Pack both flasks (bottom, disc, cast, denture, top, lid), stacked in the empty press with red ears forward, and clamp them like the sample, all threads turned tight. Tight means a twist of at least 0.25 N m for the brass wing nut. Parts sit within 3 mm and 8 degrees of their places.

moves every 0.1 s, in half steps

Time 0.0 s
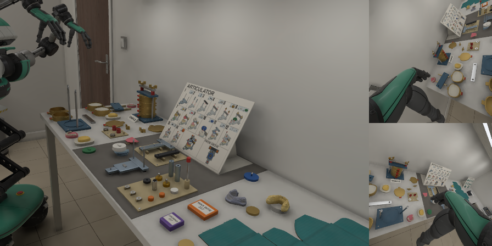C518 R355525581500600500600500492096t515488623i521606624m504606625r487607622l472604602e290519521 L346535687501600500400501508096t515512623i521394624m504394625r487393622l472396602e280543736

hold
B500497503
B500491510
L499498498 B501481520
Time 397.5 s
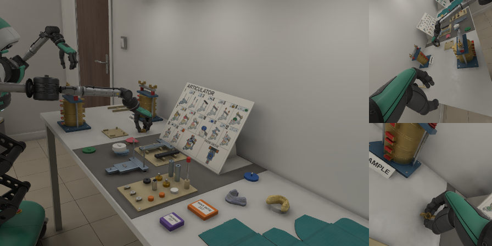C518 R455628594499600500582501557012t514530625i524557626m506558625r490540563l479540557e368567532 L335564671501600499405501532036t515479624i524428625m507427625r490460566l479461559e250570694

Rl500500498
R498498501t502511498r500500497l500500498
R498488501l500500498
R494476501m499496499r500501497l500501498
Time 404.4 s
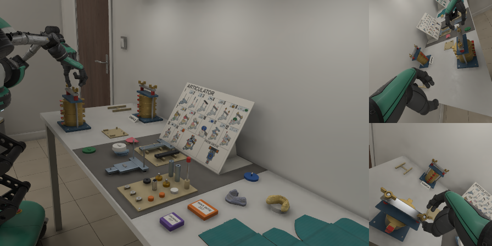C518 R375573590497600503581501559034t516522625i524571626m506571625r490540566l479539560e348522488 L335564671501600499405501532036t515479624i524428625m507427625r490460566l479461559e250570694

hold
hold
hold
Rt504502500i500504500m500501500
Rt528516497i502523499m500513503r500499505l500500501
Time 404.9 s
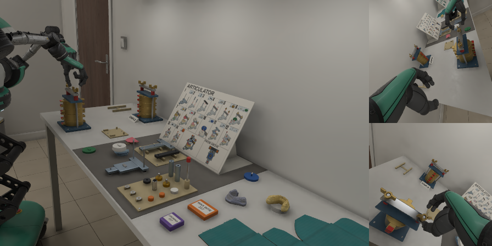C518 R375573590497600503581501559034t518523625i524574626m506572625r490540566l479539560e348522488 L335564671501600499405501532036t515479624i524428625m507427625r490460566l479461559e250570694

Rt547536485i502545492m500541502r498509535l500500514
Rt546553468i503561475m499559492r493552553l493523540
Rt520561457i501547474m498560478r492596530l481566536
Rt495549463m498537480r495589501l481577513
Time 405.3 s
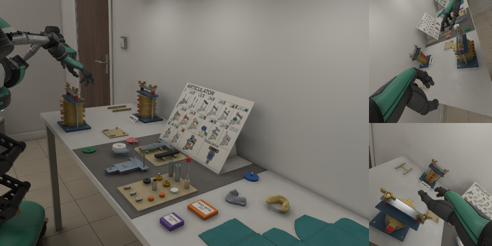C518 R375573590497600503581501559042t572575595i527634606m505631620r484588621l472561601e348522488 L335564671501600499405501532036t515479624i524428625m507427625r490460566l479461559e250570694

Rt486528479i500509491m499517488r499551482l486557489
Rt491508495i499499501m500504497r501513491l496518490
Rt497494505i493478518m499482511r500495503l498504497
Rt494479512i490444530m499429514r502456516l502480511
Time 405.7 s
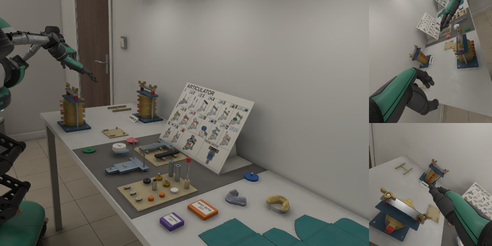C518 R375573590497600503581501559019t558598579i522629611m504636616r483633608l458615592e348522488 L335564671501600499405501532036t515479624i524428625m507427625r490460566l479461559e250570694

Rt484466512i493419522m501406485r505414496l511445508
Rt471457502i498429507m503424457r506415460l518426479
Rt472463494i500459497m504465454r505450447l515446458
Rl510479461
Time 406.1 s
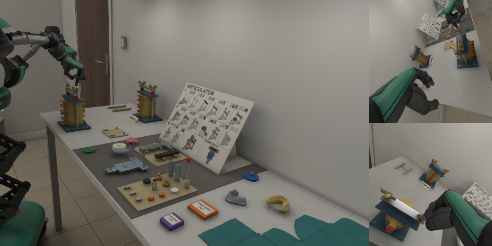C518 R375573590497600503581501559000t529552584i517551626m506544579r490540572l476539570e348522488 L335564671501600499405501532036t515479624i524428625m507427625r490460566l479461559e250570694

Rt490488496i500496499m500499492
Rt495498497i500498500m500500498r500500497
R500492500500498500500t497498499i500498499
R500480500501494497500t499499499
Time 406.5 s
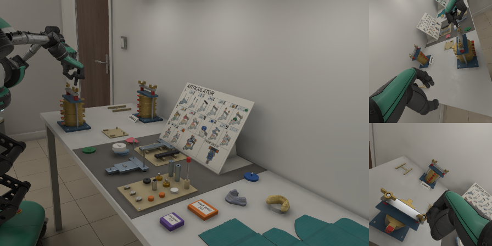C518 R375572590497600503580501560000t521545581i517548624m506544575r490540566l478538560e348522488 L335564671501600499405501532036t515479624i524428625m507427625r490460566l479461559e250570694

R502476499505488496500
R506482499509482491500
R508492498510476488500i500502501e498518472
R508498498510474488500i500502501e499522471
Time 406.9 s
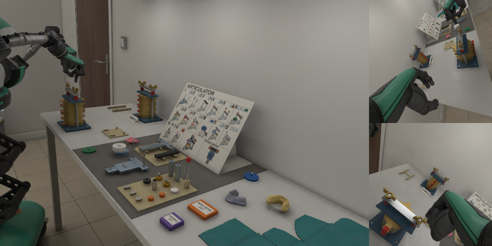C518 R377569590503600508570492571000t522544580i518547624m507544575r490540566l478538560e348524484 L335564671501600499405501532036t515479624i524428625m507427625r490460566l479461559e250570694

R509502500511474490500e502526472
R509504500513474489500
R509508500512472488500
R508508498510474488500
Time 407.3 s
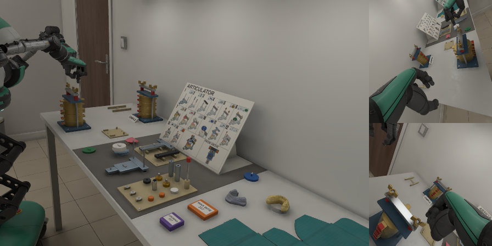C518 R379570590508598516556482581000t521544580i518548625m507544575r490540566l478538560e349530478 L335564671501600499405501532036t515479624i524428625m507427625r490460566l479461559e250570694

R508506498509478491500
R506504499506484495500
R503504501505490496500
hold
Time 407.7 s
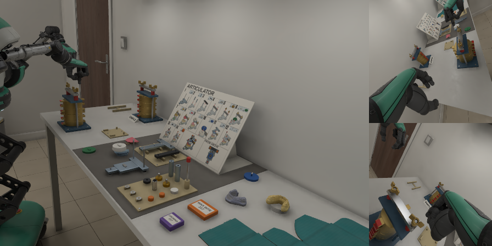C518 R380571590510597522545475586000t521544580i518548625m507544575r490540566l478538560e349535475 L335564671501600499405501532036t515479624i524428625m507427625r490460566l479461559e250570694

R500500500502496499500
hold
R502500499
hold
hold
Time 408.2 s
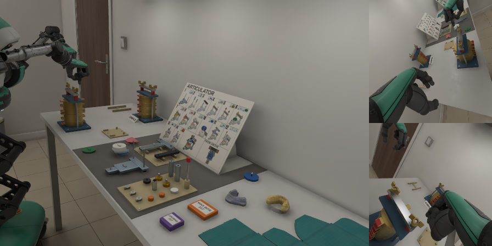C518 R380571591510597523543475587000t521544580i518548625m507544575r490540566l478538560e349536475 L335564671501600499405501532036t515479624i524428625m507427625r490460566l479461559e250570694

hold
R500508500
R500518500500498500500
R500528500
R500530500
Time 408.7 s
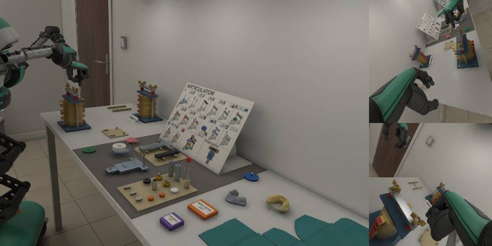C518 R380575591510597523542475587000t521544580i518548625m507544575r490540566l478538560e350537474 L335564671501600499405501532036t515479624i524428625m507427625r490460566l479461559e250570694

R500526500e502502504
R500520500498500501500e499494503
Re501498502
hold
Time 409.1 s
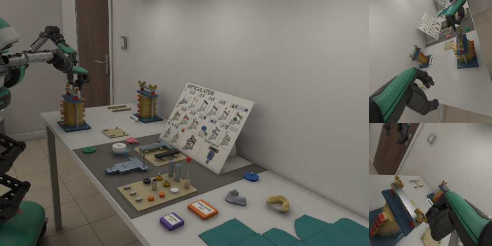C518 R380579591510597523542475587000t521544580i518548625m507544575r490540566l478538560e350537475 L335564671501600499405501532036t515479624i524428625m507427625r490460566l479461559e250570694

R500500500
hold
R499500498
R498498487
R498498477
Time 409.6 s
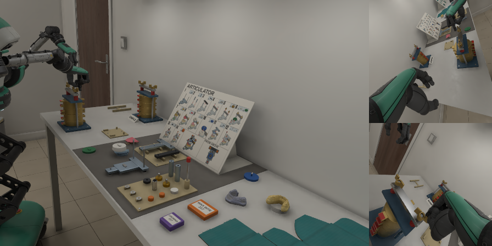C518 R380579590510597523542476587000t521544580i518548625m507544575r490540566l478538560e350538474 L335564671501600499405501532036t515479624i524428625m507427625r490460566l479461559e250570694

R490500470
R477502471
R466502481
R462500494i500496499
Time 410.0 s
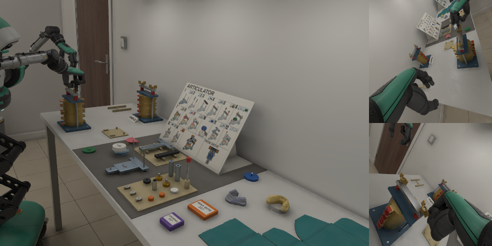C518 R377579585510597523542475587000t521544580i517551626m507544575r490540566l478538560e346540468 L335564671501600499405501532036t515479624i524428625m507427625r490460566l479461559e250570694

R462500510i500495498
R466500526e507480519
R478500537i500496499e514474529
R494500543i500497499
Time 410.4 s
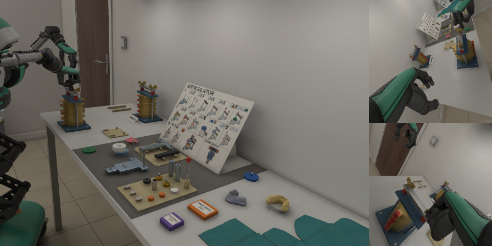C518 R370579588510597523542475587000t521544580i518545623m507544575r490540566l478538560e347537471 L335564671501600499405501532036t515479624i524428625m507427625r490460566l479461559e250570694

R512500539
R526502530i500501501
R537500516i499503501
R540500500i499504502
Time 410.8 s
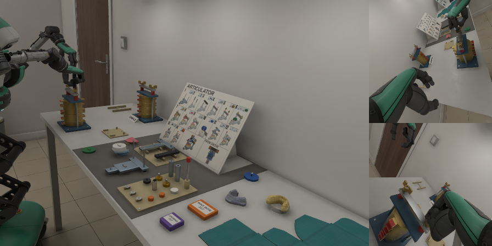C518 R374579594509597522542476587000t521544580i518542622m507544575r490540566l478538560e351536477 L335564671501600499405501532036t515479624i524428625m507427625r490460566l479461559e250570694

R537500484i499506502
R530498470i499507502
R515500462i499506502
R499500458i499503501e476510465
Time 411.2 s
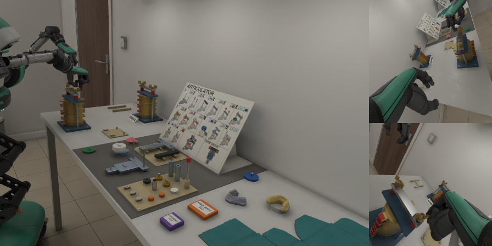C518 R380579590510597523542475587000t521544580i517551625m507544575r490540566l478538560e350539474 L335564671501600499405501532036t515479624i524428625m507427625r490460566l479461559e250570694

R482500464i500499500
R470500475i500496499
R462500490i501494498
R460500504i500497499
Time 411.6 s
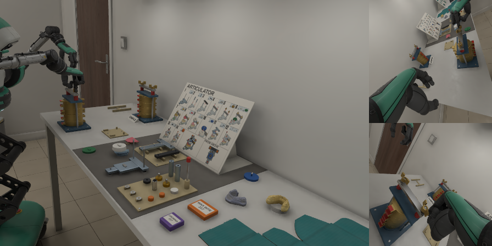C518 R376579584510597523542475587000t521544580i516553626m507544575r490540566l478538560e346540468 L336564671501600499405501532036t515479624i524428625m507427625r490460566l479461559e250570694

R463500520i500497499
R470500535i500497499
R487500542i500497499
R505500542
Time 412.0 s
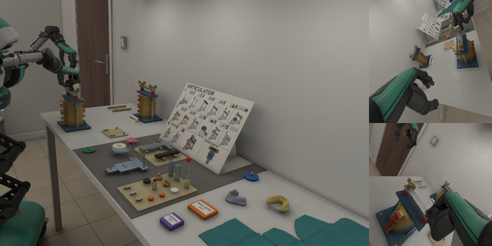C518 R370579588510597523542475587000t521544580i517546624m507544575r490540566l478538560e348537472 L335564671501600499405501532036t515479624i524428625m507427625r490460566l479461559e250570694

R521500534e518484531
R533500522
R538500506i499504501
R538500490i499505502
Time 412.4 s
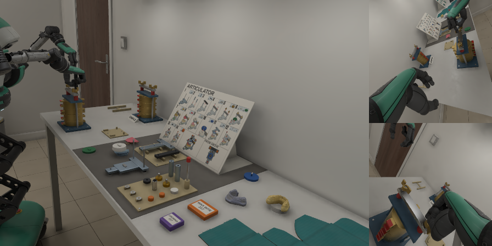C518 R375580594509597522542476587000t521544580i518543623m507544575r490540566l478538560e352536478 L335564671501600499405501532036t515479624i524428625m507427625r490460566l479461559e250569694

R532500475i499506502
R523500464
R505500460
R490500461i499503500
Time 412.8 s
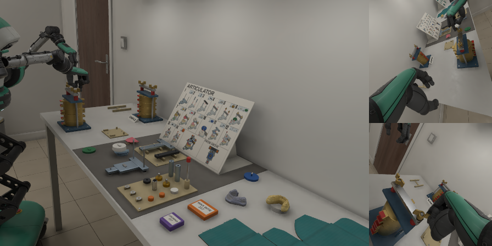C518 R380580590510597523542475587000t521544580i517550625m507544575r490540566l478538560e350539473 L335564671501600499405501532036t515479624i524428625m507427625r490460566l479461559e250570694

R474500470i500496498
R464500482i501493498e481500478
R461500497i502490497e488490493
R461500512i502490497
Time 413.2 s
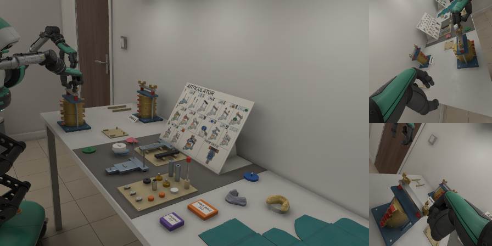C518 R375580584510597523542475587000t521544580i517552625m507544575r490540566l478538560e346540468 L336564671501600499405501532036t515479624i524428625m507427625r490460566l479461559e250570694

R468500529i501491497
R478500537i500496498
R498500541i501497498
R514500538i500499499
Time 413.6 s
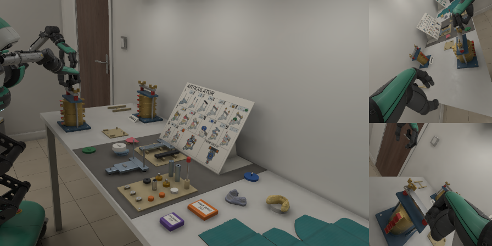C518 R370580591510597523542475587000t521544580i519539620m507544575r490540566l478538560e349537474 L335564671501600499405501532036t515479624i524428625m507427625r490460566l479461559e250570694

R528500526
R537500513
R540500496i499503502
R538500482e497510490
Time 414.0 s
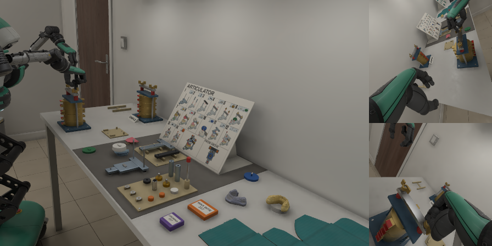C518 R376580595509597523542476588000t521544580i519540621m507544575r490540566l478538560e352537478 L335564671501600499405501532036t515479624i524428625m507427625r490460566l479461559e250570694

R532502466e489512477
R517502458e481512467
R497500457
R482498462
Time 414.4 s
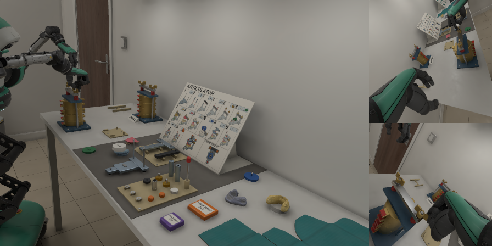C518 R380580589509597523542475587000t521544580i518544623m507544575r490540566l478538560e349539472 L336564671501600499405501532036t515479624i524428625m507427625r490460566l479461559e250569694

R468500476
R462500490
R461500506i501496498
R466500521
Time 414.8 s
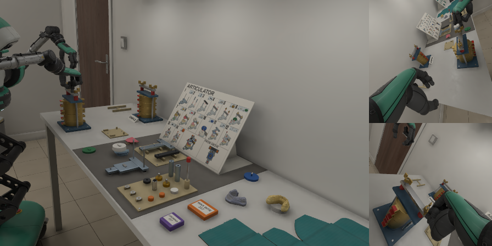C518 R373580585510597523542475587000t521544580i518542622m507544575r490540566l478538560e346540468 L336564671501600499405501532036t515479624i524428625m507427625r490460566l479461559e250569694

R476500534
R493500539
R510500538e518478536
R520500532e516484532
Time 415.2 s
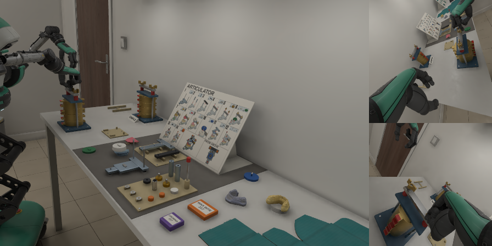C518 R371580592509597523542476587000t521544580i519538620m507544575r490540566l478538560e350536475 L335564671501600499405501532036t515479624i524428625m507427625r490460566l479461559e250570694

R529500519
R530500507
R520500499i499504502
R510500497
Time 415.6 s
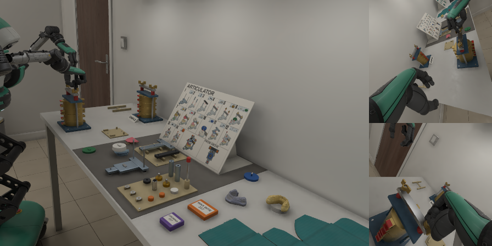C518 R375580595509597523542476587000t521544580i519539620m507544575r490540566l478538560e352536478 L335564671501600499405501532036t515479624i524428625m507427625r490460566l479461559e250570694

hold
hold
Ri499502501
R501498497
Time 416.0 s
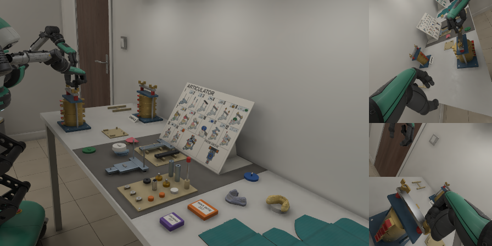C518 R376580595509597523542475587000t521544580i519540621m507544575r490540566l478538560e352536478 L335564671501600499405501532036t515479624i524428625m507427625r490460566l479461559e250570694

R495496498
R493488499
R495476498
R497470499i499504502
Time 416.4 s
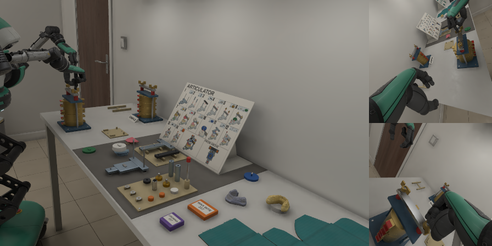C518 R375578595510597523542475587000t521544580i518542622m507544575r490540566l478538560e351535478 L336564671501600499405501532036t515479624i524428625m507427625r490460566l479461559e250570694

R497474499i499506503
R498482501
hold
hold
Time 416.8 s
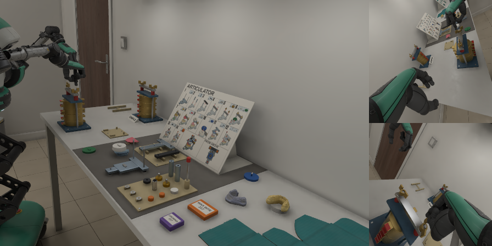C518 R375574595510597523542475587000t521544580i517547624m507544575r490540566l478538560e351534478 L335564671501600499405501532036t515479624i524428625m507427625r490460566l479461559e250570694

hold
R488498517
R476494536e507474532
R458492560e510460553
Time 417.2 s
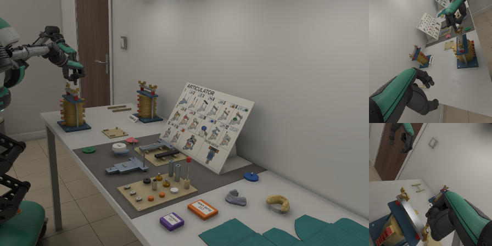C518 R372573598510597523542475587000t521544580i518547624m507544575r490540566l478538560e352532481 L335564671501600499405501532036t515479624i524428625m507427625r490460566l479461559e250570694

R449492574e512458570
R456494564
R470496544
R483496524
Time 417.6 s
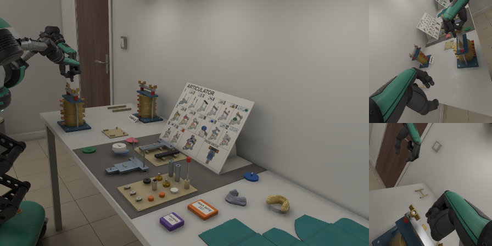C518 R364572611510597522542476587000t521544580i518547624m507544575r490540566l478538560e354525493 L335564671501600499405501532036t515479624i524428625m507427625r490460566l479461559e250570694

R489496514
R493496508
R496498506
hold
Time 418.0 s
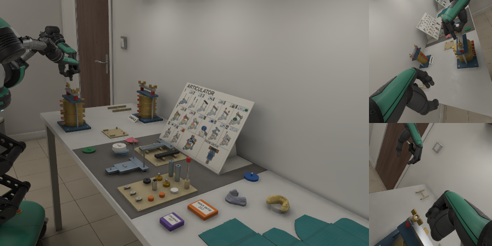C518 R362572613510597523542475587000t521544580i518547624m507544575r490540566l478538560e354524496 L335564671501600499405501532036t515479624i524428625m507427625r490460566l479461559e250570694

R499500503
hold
hold
hold
R500506500
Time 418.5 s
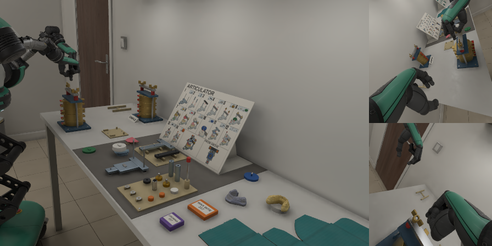C518 R362572614510597523542475587000t521544580i518547624m507544575r490540566l478538560e354524496 L335564671501600499405501532036t515479624i524428625m507427625r490460566l479461559e250570694

R500516500
R500524500
R502526499
R500524500
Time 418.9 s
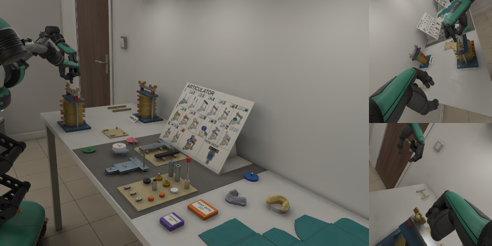C518 R362575614510597523542475587000t521544580i518547624m507544575r490540566l478538560e355526497 L335564671501600499405501532036t515479624i524428625m507427625r490460566l479461559e250570694

R500518500502500499500
hold
R500502500
hold
hold
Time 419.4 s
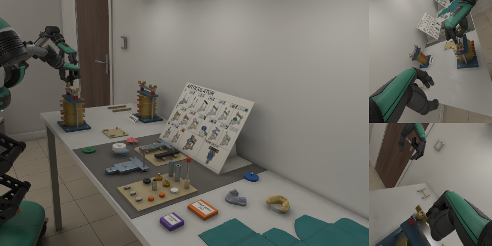C518 R362579614510597523542474587000t521544580i518547624m507544575r490540566l478538560e356527497 L335564671501600499405501532036t515479624i524428625m507427625r490460566l479461559e250570694

R496500487e492494488
R490500476
R481500474
R470500479
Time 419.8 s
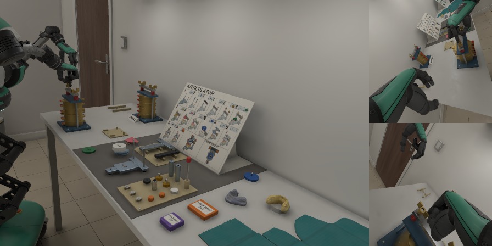C518 R360579610510597524542474587000t521544580i517549625m507544575r490540566l478538560e354526493 L335564671501600499405501532036t515479624i524428625m507427625r490460566l479461559e250570694

R461500493
R459500507
R464500522
R476500534i500499500
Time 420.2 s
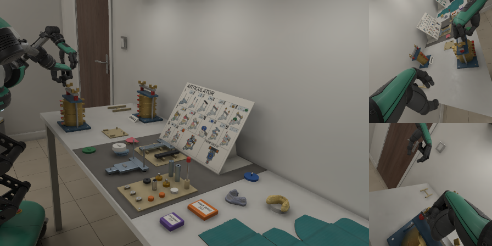C518 R353579611510597523542474587000t521544580i517547624m507544575r490540566l478538560e354525495 L336564671501600499405501532036t515479624i524428625m507427625r490460566l479461559e250570694

R493500541e506488544
R509500540e506492539
R524498531i499503501e506498526
R536500518
